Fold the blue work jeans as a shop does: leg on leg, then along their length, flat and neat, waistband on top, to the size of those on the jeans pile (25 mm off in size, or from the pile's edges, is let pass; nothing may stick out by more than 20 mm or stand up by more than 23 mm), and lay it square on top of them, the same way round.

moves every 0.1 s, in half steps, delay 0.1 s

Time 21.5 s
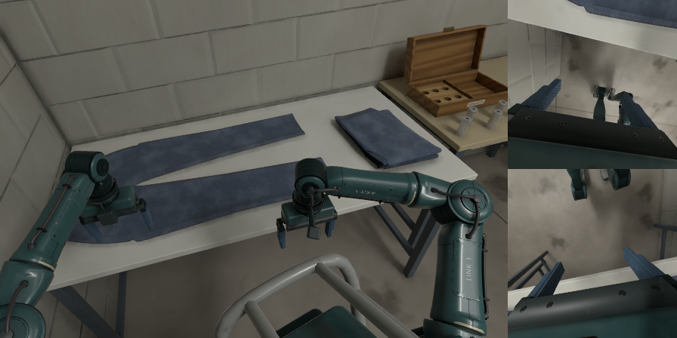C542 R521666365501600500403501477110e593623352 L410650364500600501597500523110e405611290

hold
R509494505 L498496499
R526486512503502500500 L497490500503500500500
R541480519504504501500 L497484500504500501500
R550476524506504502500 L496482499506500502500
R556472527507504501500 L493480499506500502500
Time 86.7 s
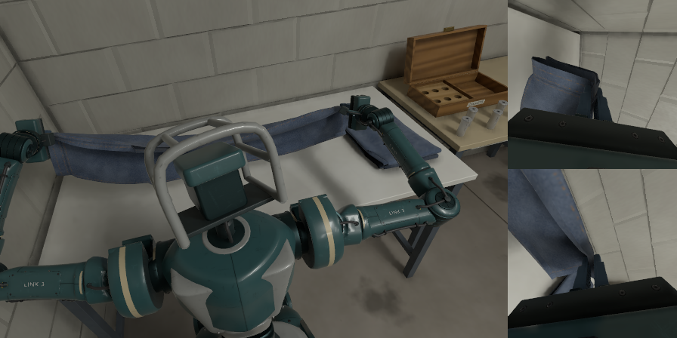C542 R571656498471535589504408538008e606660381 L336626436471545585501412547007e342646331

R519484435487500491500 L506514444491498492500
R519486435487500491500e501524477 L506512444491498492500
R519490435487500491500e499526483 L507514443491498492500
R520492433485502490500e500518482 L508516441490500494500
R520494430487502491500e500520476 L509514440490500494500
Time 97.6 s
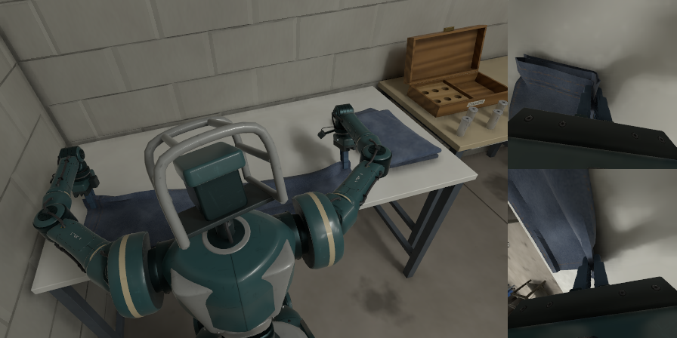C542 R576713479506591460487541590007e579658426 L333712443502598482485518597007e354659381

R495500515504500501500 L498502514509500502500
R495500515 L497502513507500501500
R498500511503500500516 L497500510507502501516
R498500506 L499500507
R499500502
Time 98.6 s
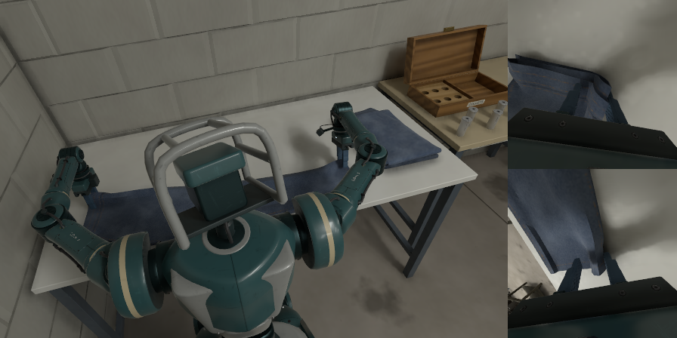C542 R574713482505593463487537592046e577658428 L332713446501599489486511598045e354658381

R498492511515500505538 L499496510509500502538
R496494517519500506500 L497494516511498502500
R495494522522500505540 L494494519513500503540
R494494526522500505533 L493492523513500503533
R494494526522500505500 L495492525513500503500
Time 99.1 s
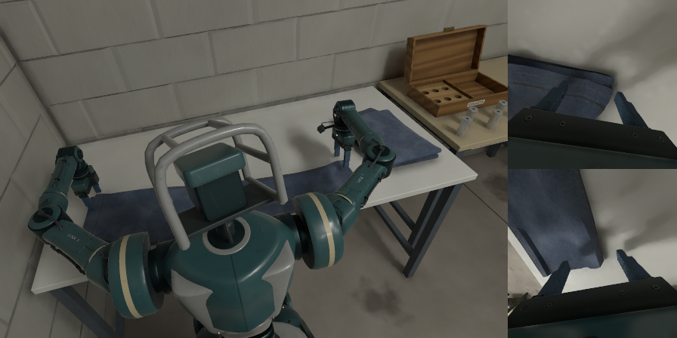C542 R574711487501598478485522596091e581657424 L331711450499600498486502599090e353658379

R492496525522500505500 L495494525511500502500
R495496522519500506500 L496496520509500502500
R497498513 L497496513506500502500
hold
hold
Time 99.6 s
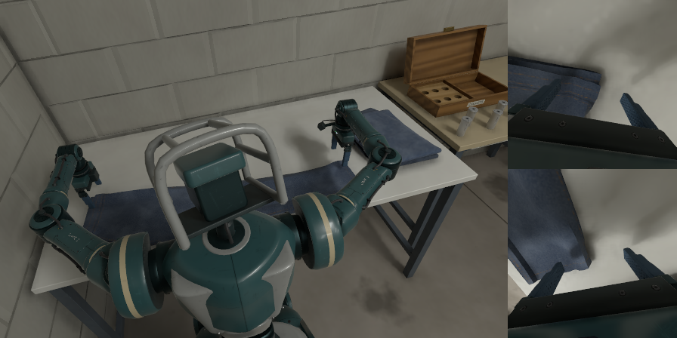C542 R572710492498600492485507599110e584657422 L330710455497600506486494599110e353658380

hold
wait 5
R500490500503502500500 L504482498498500499500
R503478500504506498500 L508460497497500497500
R506468502505506497500 L511444496495500496500
R506466502506506500500 L512442495494500498500
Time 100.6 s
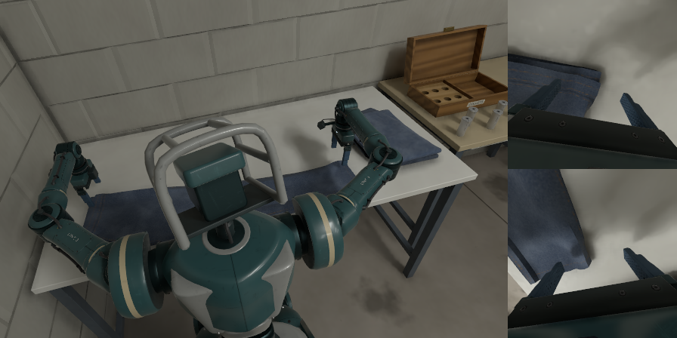C542 R572708492498600494486506599110e585656421 L331706454497600505486495599110e353656380

R506466502506506500500 L515444492494500498500
R506464502505508497500 L518446492494500498500
R506466502505510497500 L519454490495510496500
R507470504504514498500 L518464489497522497500
R509472502503520500500 L519466484498528499500
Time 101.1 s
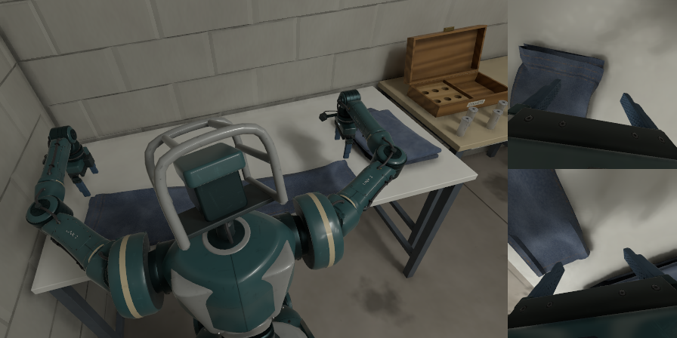C542 R574698493500600499494501600110e586654420 L335691452500600500488500599110e354650381

R509472502500528500500 L523466483500532500500
R509472502500532500500 L524466481500532500500
R509472502500534500463e496484502 L525466480498534499500e491484479
R509474502500534500500 L528466477498534499500
R509472502500534500500 L526468472498534499500
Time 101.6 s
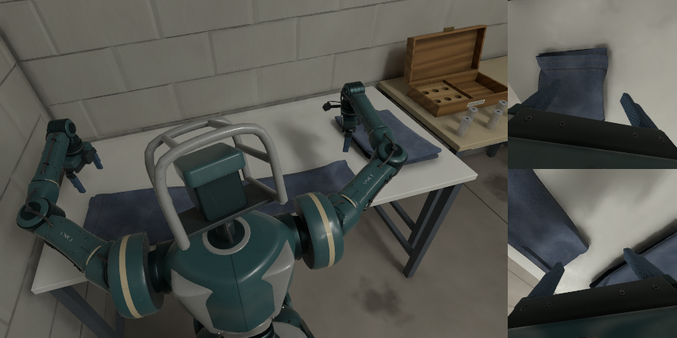C542 R576691493500600500519500598110e586651420 L341682448501600500517500598110e352647377

R509474502500534500500 L529470469498536499500
R510474503500534500500 L530470468498536499500
R510476503500536500500 L533472465498536499500e489486472
R510476503500536500500 L531474464498536499500e490478468
R510476503500534500500 L532476459498534499500e490480465
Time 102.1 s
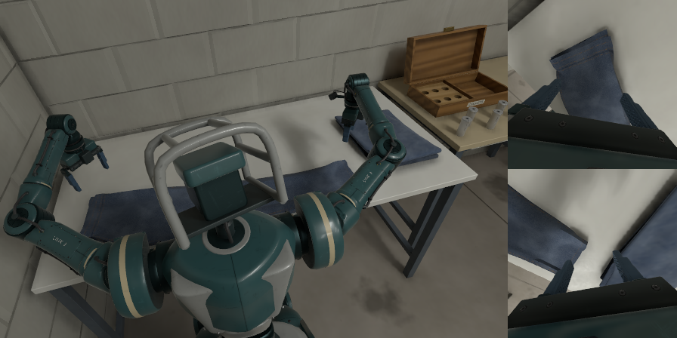C542 R579684494500600500550500587073e584648421 L349674439501600498549501587110e349644370

R511480502500534500500 L534478458498534499500e490486465
R510480501500534500500 L534480458498534499500e490490468
R511484502500534500500 L532484456498534499500e492490467
R510486503500532500500 L533486455500532497500e492492464
R510486503500530500500 L533486455500532497500e493492468
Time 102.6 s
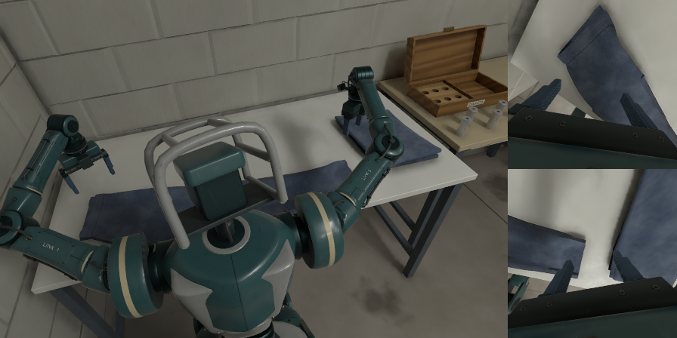C542 R582678494500600500575499566073e582645422 L358668428501600498574501567110e346640361

R509488502500530500500 L533488455498530499500e494498474
R509492502500530500500 L532492454498530499500
R510494503500528500500 L531494455498528499500
R509494502500524500500 L529494457498526499500
R509496502500522500500 L528496461498524499500
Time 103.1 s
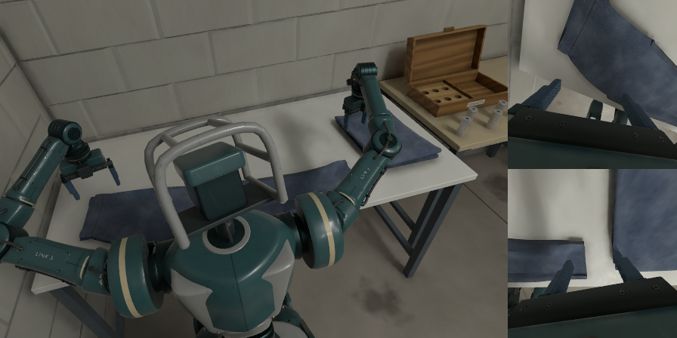C542 R584675495500600500590499543073e581644424 L367665416501600497590500543110e344641353

R509496502500522500500 L525498461498522499500
R506498502500520500500 L523498464498518499500
R506500502500516500500 L520498470498516499500
R504500501500510500500 L511500484e501494490
L505500494
